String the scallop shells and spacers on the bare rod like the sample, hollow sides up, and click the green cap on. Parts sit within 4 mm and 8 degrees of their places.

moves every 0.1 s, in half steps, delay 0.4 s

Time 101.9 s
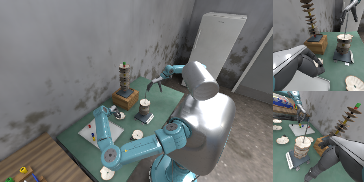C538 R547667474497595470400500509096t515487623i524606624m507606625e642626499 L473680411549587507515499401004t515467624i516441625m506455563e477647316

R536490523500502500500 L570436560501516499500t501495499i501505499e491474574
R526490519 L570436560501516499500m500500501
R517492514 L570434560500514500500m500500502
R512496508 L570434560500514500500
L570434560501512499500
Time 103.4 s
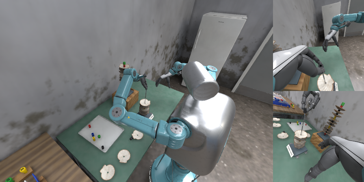C538 R565663485496595470401500514096t515487623i524606624m507606625e663627492 L522640450550587493486500401005t516468624i516440626m506455564e479630366

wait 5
L500500500503500500500
L501502501
L501508501e498500496
L500514500501500499500e497502494
L500518500
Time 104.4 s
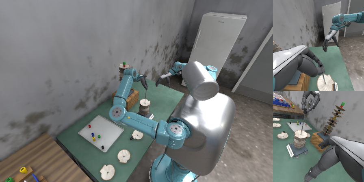C538 R565663485496595470401500514096t515487623i524606624m507606625e662627492 L522641450550587493486500401005t516468624i516440626m506455564e479630366

L500520500
L500526500
L500538500
L500558500
L500574500
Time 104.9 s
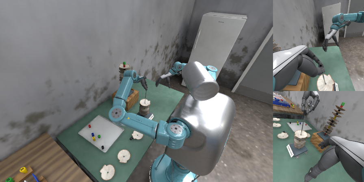C538 R565663485496595470401500514096t515487623i524606624m507606625e662627492 L522643450550586495486502401005t516468624i516440626m506455564e478631365

L500586500
L500590500
L500586500
L500574500e504532490
L500558500
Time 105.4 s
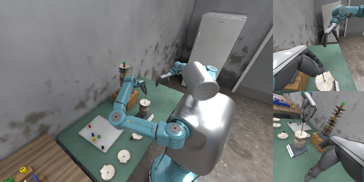C538 R565663485496595470401500514096t515487623i524606624m507606625e662627492 L522656450550586494486502401005t516468624i516440626m506455564e478638363

L500546500t500496499i500505499
L500530500t500498500i500502500
L500518500t500501500i500499500
L499508501t500501500i500499500
Lt500502500i500498500
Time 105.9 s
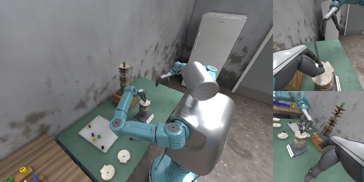C538 R565663485496595470401500514096t515487623i524606624m507606625e662627492 L522675450550586494486502401005t516468625i516440626m506455564e479649360

Lt500503500i500497500
Lt500505500i500494500m500501501
Li500494499m500502504
Lm500500503
Lm500502505
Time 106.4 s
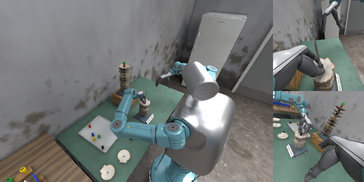C538 R565663485496595470401500514096t515487623i524606624m507606625e662627492 L522681450550586495486502401008t515469625i516438626m506455564e480651359

Li499499500m500502504
L496494499t500505499i500496500m500501504
L490484499t500510499i500490500
L477468498t500515500i500486500m500499502
L462452494500500503500t500517500i500483500m500499502
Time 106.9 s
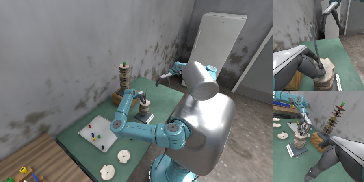C538 R565663485496595470401500514096t515487623i524606624m507606625e662627492 L522681450550586495486502401015t515474625i516432625m506456568e480651360

L450454486500500506500t500518500i500482500m500499502
L448468473500498506500t500519500i500482500
L452496455500496508500t500518499i500486500
L458524433500496514500t500513498i500489498e485498428
L469550419501496520500e489504410
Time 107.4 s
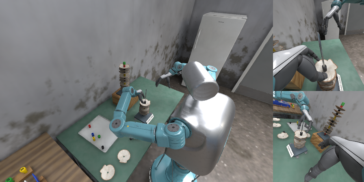C538 R565663485496595470401500514096t515487623i524606624m507606625e662627492 L517674450550587495486502401036t515488624i515418625m506457573e478648359

L483562413501496520500i500497499
L494568412501496520500
L500570412501496520500
L504570414501496520500
L510570413501496520500
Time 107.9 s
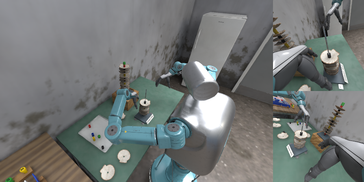C538 R565663485495595470401500514096t515487623i524606624m507606625e663626492 L505676437540592497489501401071t515512623i515395624m506456574e475646344

L513570413502496518500
L513570416501496517500
L510564425499498513500
L509556437499500507500
L506544456500500503500
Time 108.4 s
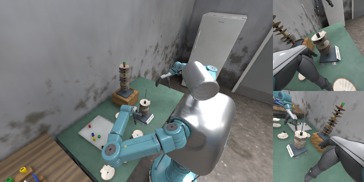C538 R565663485495595470401500514096t515487623i524606624m507606625e663626492 L504694413522597500493501400072t515513623i515394624m506456574e477649319

L502530472
L500516486
hold
hold
hold
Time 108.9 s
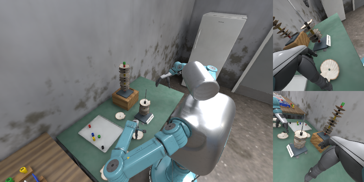C538 R565663485495595470401500514096t515487623i524606624m507606625e663626492 L506710395513599501495502400072t515513623i515394624m506456574e483649302

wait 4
Li502500500m499500509
Li505500500m498490530
Li507499500m499462547
Li506499500m500447540
Lm502449520
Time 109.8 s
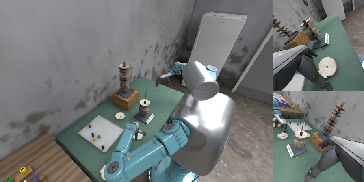C538 R565663485496595470401500514096t515487623i524606624m507606625e663626492 L506712394513599501495501400072t515513623i515394624m506456574e484649300

Lm502469504
Lm501486499
hold
Lm500498500
hold
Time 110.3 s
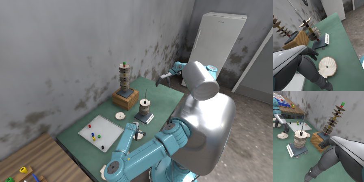C538 R565663485496595470401500514096t515487623i524606624m507606625e663626492 L506712394513599501495501400096t515513623i523394624m506403626e484649300

hold
L502506507
L503514514
L505528518
L506540520
L506546517
L506544508
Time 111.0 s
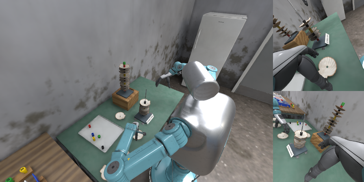C538 R565663485496595470401500514096t515487623i524606624m507606625e663626492 L506712394513599501495501400096t515513623i523394624m506394625e484649301

L506536503e500514508
L504528501t500491502i501507502m500503500
L501518501t500486502i501513502m500508500
L500512500t500484501i500515501m500512500
Lt500492500i500511500m500512500
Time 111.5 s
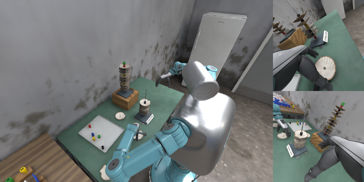C538 R565663485496595470401500514096t515487623i524606624m507606625e663626492 L508722398513599501495501400096t515513623i523394624m506394625e484656306

Lt500498500i500499500m500502500
Lt500495501i499503501
Lt500489502i499507502m500501501
Lt501485502i499509502m500503501
hold
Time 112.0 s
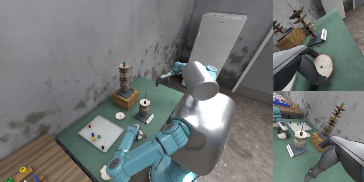C538 R565663485495595470401500514096t515487623i524606624m507606625e663627492 L508726399513599501495502400083t515501624i524403625m506403625e484658307

R500500500 Lt501486500i499510501m500504500
Li499511501
hold
hold
L501490499
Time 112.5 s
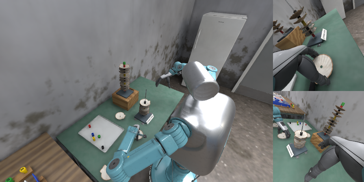C538 R565663485496595470401500514096t515487623i524606624m507606625e662627492 L508726399513599501495502400083t515500625i524402626m507403625e484658307

L501474499
L500444503
L497420506
L498400511500502497500
L498392517498502496500
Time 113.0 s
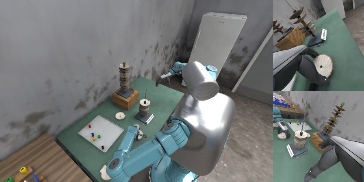C538 R565663485496595470401500514096t515487623i524606624m507606625e663627492 L508726398513599501495502400082t515500624i524403625m507404625e484658307

L499388524498502496500
L501390528498504493500
L501392534500504492500e477464539
L500392538498504493500
L501394542498504493500
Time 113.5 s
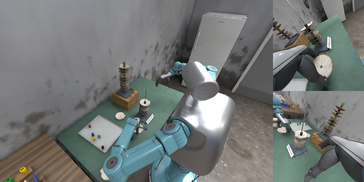C538 R565663485496595470401500514096t515487623i524606624m507606625e663627492 L508705401514599501494501400082t515500624i524403625m507404625e481650307

L503396547498502493500
L506398552498502493500
L509400555500504494500
L513404559501504493500
L516408562500502494500
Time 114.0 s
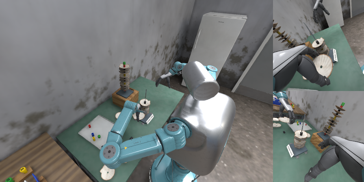C538 R565663485496595470401500514096t515487623i524606624m507606625e663626492 L509676410520598499491500400082t515500624i524403625m507404625e475641318

L521414569498502493500e503450588
L526422574498502493500
L531444578500502494500t502486501m499503500
L532468580
L528498570501502499500
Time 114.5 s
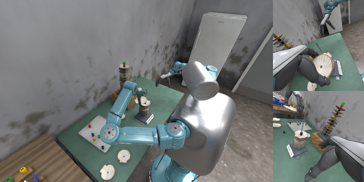C538 R565663485496595470401500514096t515487623i524606624m507606625e663626492 L512650424525597497488500401082t515500624i524403625m507404625e472632340

L522520559
L513528539
L508522524
hold
L500502503
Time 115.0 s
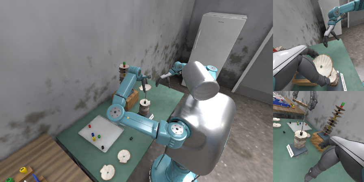C538 R565663485496595470401500514096t515487623i524606624m507606625e663626492 L519637442529595495486499401082t515500624i524403625m506404625e477623362

hold
hold
hold
L501504499
L501506499
L500512497t500486501
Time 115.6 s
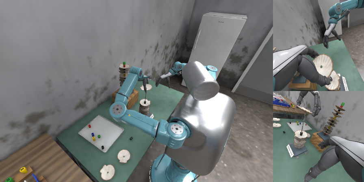C538 R565663485496595470401500514096t515487623i524606624m507606625e663626492 L522642450530595496486500401082t515500624i524403625m506404625e479625367

L499514499
L500518500
L500520500
L500530500
L500542500
L500564500e495530487
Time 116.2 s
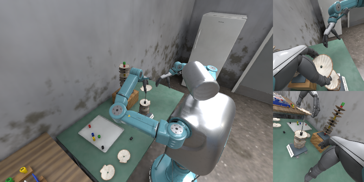C538 R565663485496595470401500514096t515487623i524606624m507606625e663626492 L522644450530595496486500401082t515500624i524403625m506404625e479627366

L500582500e495538485
L500588500
L500582500
L500568500
L500554500t500490501i500508501m500502500
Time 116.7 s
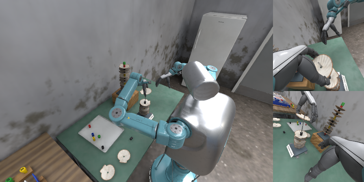C538 R565663485496595470401500514096t515487623i524606624m507606625e663626492 L522654450530595496486500401082t515500624i524403625m506404625e478632364

L500538500t500497500i500503500m500501500
L500522500t500501500i500499500m500499500
L500510500i500498500m500498500
Lt500501500i500498500m500498500
L500500500t500502500i500498500m500497500
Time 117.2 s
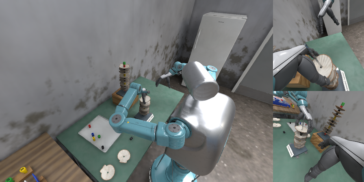C538 R565663485496595470401500514096t515487623i524606624m507606625e663627492 L522674450530595496486500401082t515501624i524403625m506404625e478643362

L500498500t501507500i499498501m500494500
L497492500t501510499i499497500m500492500
L494482500t501507499i500495499
L492470500
L489462500
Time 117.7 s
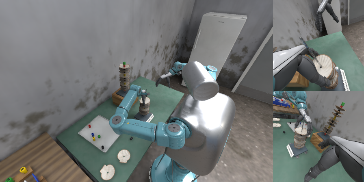C538 R565663485496595470401500514096t515487623i524606624m507606625e663627492 L522677450530595496486500401087t514503624i524400625m506401625e478644361

L490468502
L493480502
hold
L500496500
L500498500
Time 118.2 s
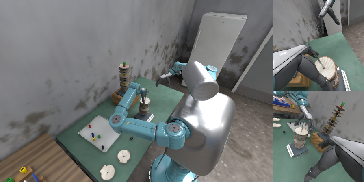C538 R565663485496595470401500514096t515487623i524606624m507606625e663627492 L520671450530595496486500401096t515512623i524394624m506394625e478642362

hold
hold
Li499501500m500507500
Li496501500m499533495
Li493500500m499556473
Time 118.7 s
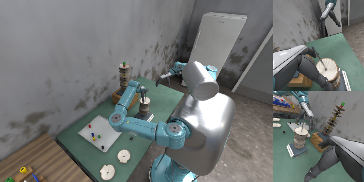C538 R565663485496595470401500514096t515487623i524606624m507606625e663627492 L519668450530595496486500401096t515512623i524394624m506394625e478640362

Li493500499m500552457
Lm500529460
Lm500509476
Lm501502490
Lm501500494
Lt500497501i499502500
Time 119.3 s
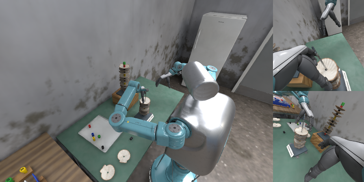C538 R565663485496595470401500514096t515487623i524606624m507606625e663627492 L519668450530595496486500401076t515512623i518395624m505448601e478640362

L494492497t500492501i500507500
L484484493t500489501i500510500
L463484481500498500500t500489500i500507499
L442494465t500488500i500508499e486494454
R500500500 L428508451500494497500t500488500i500511500e482502434
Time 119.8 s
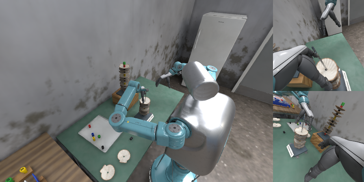C538 R565663485496595470401500514096t515487623i524606624m507606625e663627492 L519668450530595496486500401069t515512623i516400626m506456575e478640362

L420520442501488496500t500487500i500512500e485512420
L416530438501482496500t500488500i500512500e489518413
L416534435501478496500t500489500i500512500e496516411
L419538435501476493500t500490500i500505500e502516414
L420538436501474493500t500491500i500505500
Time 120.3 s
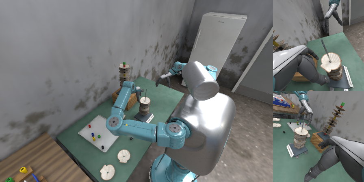C538 R565663485495595470401500514096t515487623i524606624m507606625e663627492 L510666445530595496487500401047t516496624i515413625m507456574e475639353

L420540436501474493500t500500499i500504499
L420540436503474494500t500497499i500510498m500500498
L420540436503474494500t500498500i500501500m499500500
L420540436500474494500t500497500i500501500
L420540436500474494500t500501501i500497501m500500501
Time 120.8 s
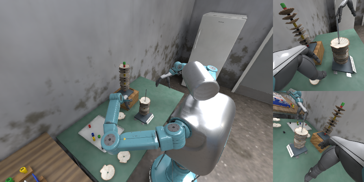C538 R565663485495595470401500514096t515487623i524606624m507606625e663626492 L486675427535593505508502400021t515478624i515429626m507456574e474643330

L422540435503474494500t500499500i500501500
L422540435503474494500t500494499i500506499m500500499e516496457
L422540435503474494500t500498500i500499500m500500501e512496467
L422540435501474493500m500500501
L423540433501472493500
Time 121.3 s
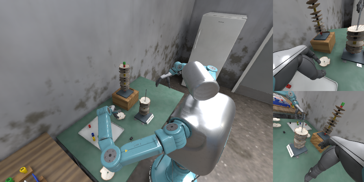C538 R565663485495595470401500514096t515487623i524606624m507606625e663626492 L467685413538591514529502404016t516475624i516433625m506456574e477646313

L422538435501474496500
L423540433501476496500t500501500
L424540437501480496500
L429540441500484497500
L442536451
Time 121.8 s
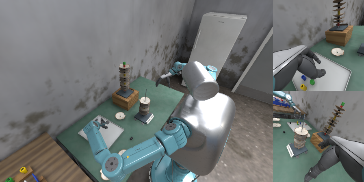C538 R565663485496595470401500514096t515487623i524606624m507606625e663627492 L444696395539588526554501416014t515474624i516433625m506456574e481646305

L456532462500496500500
L470524477
L483518486
L491508495
L499504499
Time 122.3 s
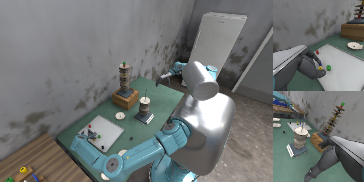C538 R565663485496595470401500514096t515487623i524606624m507606625e663627492 L425706379537587533566500425016t515475624i516432625m506456575e481651307

hold
hold
hold
L496504507
L493510516
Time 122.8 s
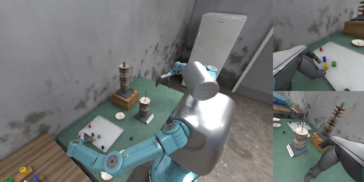C538 R565663485496595470401500514096t515487623i524606624m507606625e663627492 L420710376537587534567500426016t515475624i516432625m506456575e480653312

L494524524
L498536528
L504540528
L509538522
L510532515
L510524510t500498500i499501500e499504504
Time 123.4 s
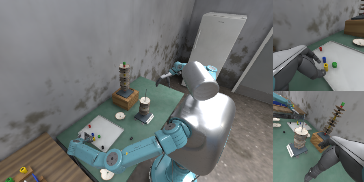C538 R565663485496595470401500514096t515487623i524606624m507606625e663627492 L419714379537587534567500426016t515475624i516432625m506456575e479655316

L507516507t500495500i499504500e500500503
L503508503e500502503
L503506503t500496500i500504500e500504503
Lt500496500i501505500
hold
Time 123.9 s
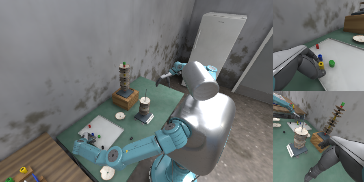C538 R565663485496595470401500514096t515487623i524606624m507606625e663627492 L422722384537587534567500426015t515474624i515433625m506456575e480659321

Lt500497500i501505500
Lt500499500i500502500
Lt500494498i500506498m500500498
Lt501489496i502510496m500500497
Lt501487496i502512496m500500497
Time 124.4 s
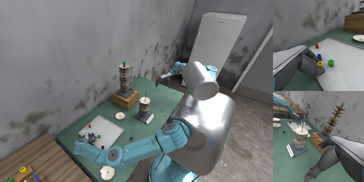C538 R565663485496595470401500514096t515487623i524606624m507606625e663626492 L422723384537587534567500426006t515469624i516438625m506456574e480659321

Lm500500497
Lm500500497
L500498500m500500497
L500488500m500500497
L503472500
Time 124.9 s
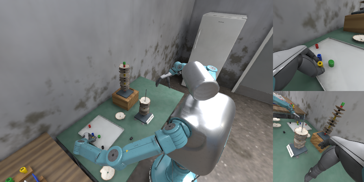C538 R565663485496595470401500514096t515487623i524606624m507606625e663626492 L422723384537587534567500426004t516467624i516440625m506456572e480659321

L510448507m500500497
L520428511499502499500
L537416521499508499500m500500497
L552414532500512500500
L564420540501516499500m500499497
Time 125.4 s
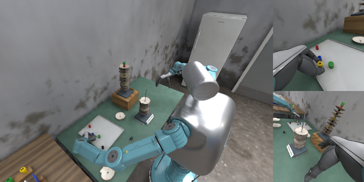C538 R565663485496595470401500514096t515487623i524606624m507606625e663626492 L422719384537587534567500426004t516467624i516440625m507456568e480658319

L569426546501520499500
L575432549501524499500
L578436551500524500500e493478502
L579442553500524500500e492480509
L580444556501524499500e489486517
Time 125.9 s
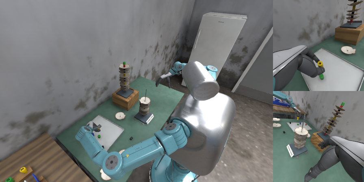C538 R565663485496595470401500514096t515487623i524606624m507606625e663626492 L435698392540587530560500420004t516467624i516440625m507455563e480648308

L580444556501524499500
L581446557501524499500
L581444557501524499500
L581446557500524500500
L580446556500524500500
